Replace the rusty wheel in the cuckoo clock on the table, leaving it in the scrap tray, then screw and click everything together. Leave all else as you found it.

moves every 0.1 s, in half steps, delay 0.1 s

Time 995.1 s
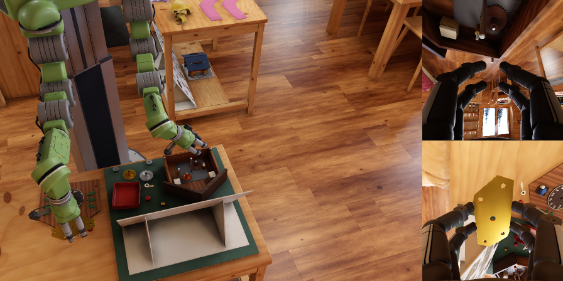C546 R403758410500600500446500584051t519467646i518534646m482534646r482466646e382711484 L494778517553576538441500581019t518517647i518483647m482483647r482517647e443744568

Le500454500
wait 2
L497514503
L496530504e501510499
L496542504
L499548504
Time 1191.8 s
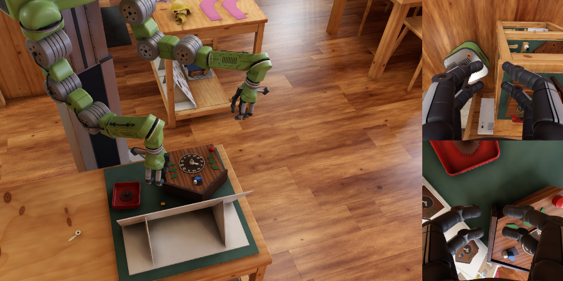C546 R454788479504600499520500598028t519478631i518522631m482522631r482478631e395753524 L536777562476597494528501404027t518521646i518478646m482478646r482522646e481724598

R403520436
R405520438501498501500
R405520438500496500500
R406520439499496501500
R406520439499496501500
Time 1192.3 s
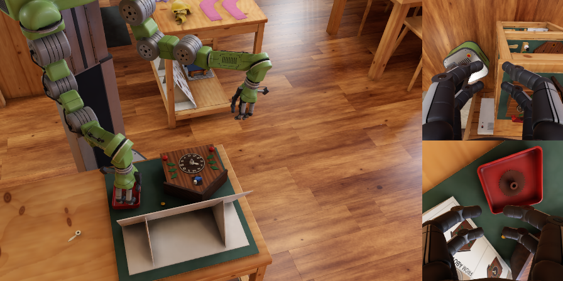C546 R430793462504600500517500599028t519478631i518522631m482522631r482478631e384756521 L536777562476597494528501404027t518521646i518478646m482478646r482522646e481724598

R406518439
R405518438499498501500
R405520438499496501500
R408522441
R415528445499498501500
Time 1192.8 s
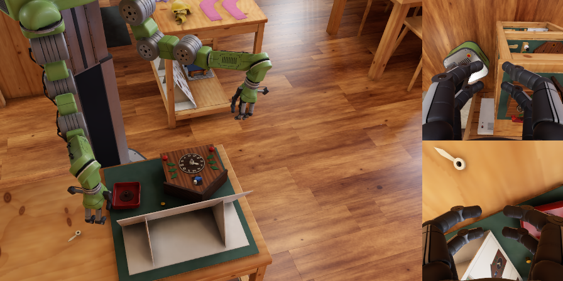C546 R408798447504600500514499599028t519478631i518522631m482522631r482478631e378756516 L536777562476597494528501404027t518521647i518478646m482478646r482522646e481724598

R425534451499498501500
R447542466
R468542481
R487528493
hold
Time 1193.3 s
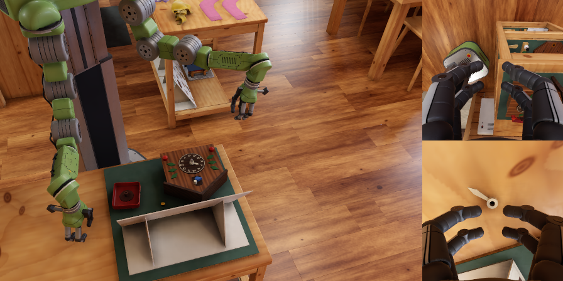C546 R394809437503600500513499599028t519478631i518522631m482522631r482478631e373758510 L536777562476597494528501404027t518521646i518478646m482478646r482522646e481724598

hold
hold
hold
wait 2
R500498503
R502498504500498500500
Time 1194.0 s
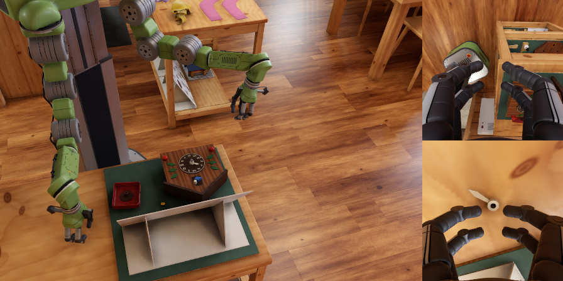C546 R394809437503600500513500599028t519478631i518522631m482522631r482478631e373758511 L536777562476597494528501404027t518521646i518478646m482478646r482522646e481724598

hold
hold
hold
R499512501500498500500
R497526503500494500500
R497526503
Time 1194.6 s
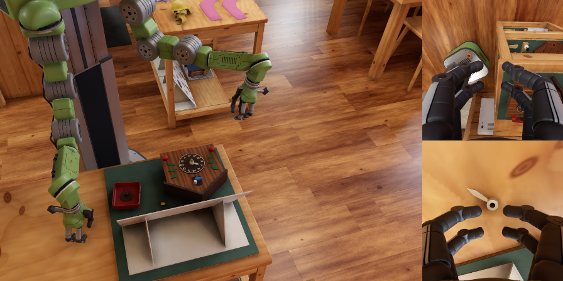C546 R394811437503600500511500599028t519478631i518522631m482522631r482478631e373759511 L536777562476597494528501404027t518521647i518478646m482478646r482522646e481724598

R499516501
R499508501
hold
hold
Rt500502500i500497500m500497500r500503500
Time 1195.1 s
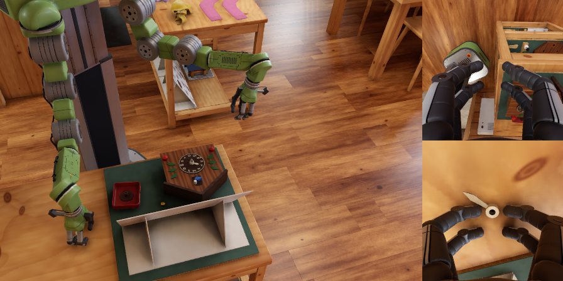C546 R394814437503600500510500600028t519478631i518522631m482522631r482478631e373760512 L536777562476597494528501404027t518521646i518478646m482478646r482522646e481724598

Rt500505500i500495500m500495500r500505500
Rm500495500r500505500
Ri500495500m500495500r500505500
Rt500503500i500495500m500495500r500505500
Ri500495500m500495500r500505500
Rt500498500i500498500m500495500r500505500
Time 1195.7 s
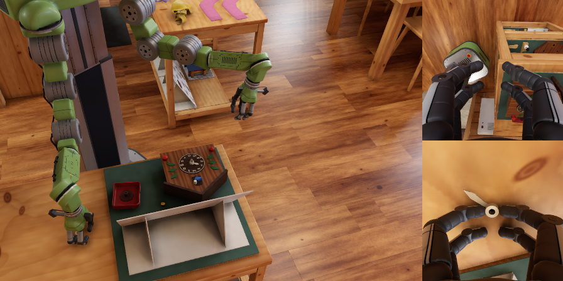C546 R394814437503600500510500600017t519483631i518516631m482515631r482485631e373760512 L536777562476597494528501404027t518521647i518478646m482478646r482522646e481724598

Ri500501500m500495500r500505500
Ri500501500m500495500r500505500
Rm500495500r500505500
Rm500495500r500505500
Rt500506499i500494498m500495497r500505497
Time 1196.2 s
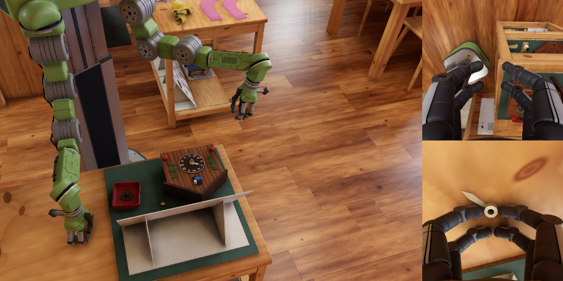C546 R394814437503600500510500600018t519482631i518515631m482507631r482492631e373760512 L536777562476597494528501404027t518521647i518478646m482478646r482522646e481724598

Rt500510496i500488494m500490493r500510493
Rt500513494i500483491m500485489r500515489
R499496501m500486491
R499484501i500483491
R503470503
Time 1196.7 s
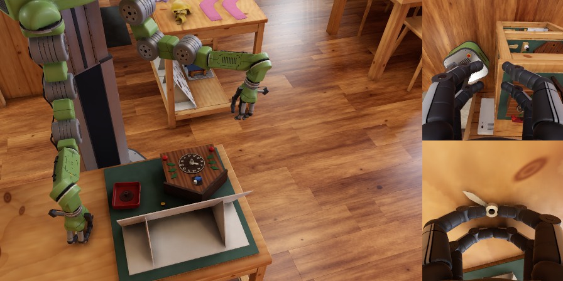C546 R394814437503600500510500600013t519485630i518514631m482506630r482494630e373759512 L536777562476597494528501404027t518521646i518478646m482478646r482522646e481724598

R514452511i500483490
R532442525
R555446538
R572458552
R584466560501502499500
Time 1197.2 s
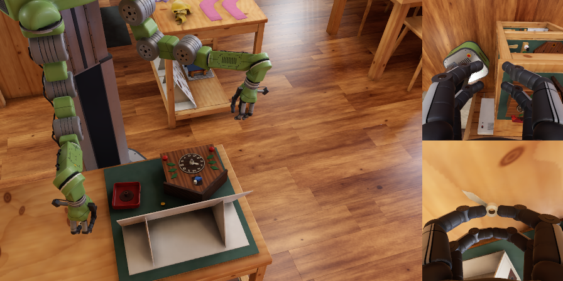C546 R402802443503600499510500600013t519485630i518513631m482506630r482494630e376757515 L536777562476597494528501404027t518521647i518478646m482478646r482522646e481724598

R587472560
R587476560
R587478560
R587476560
R587476560500502500500
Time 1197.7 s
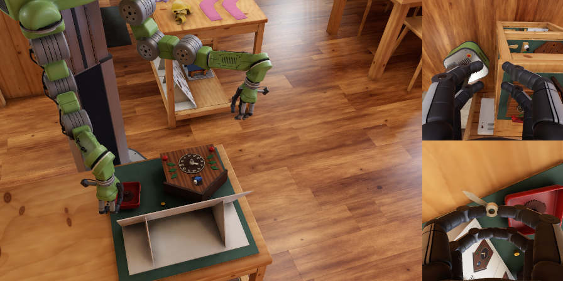C546 R425795459503600499511500599013t519485630i518513631m482506630r482494630e383756521 L536777562476597494528501404027t518521647i518478646m482478646r482522646e481724598

R584476560
R584476560
R585476558
R585476558
R584476560501502499500
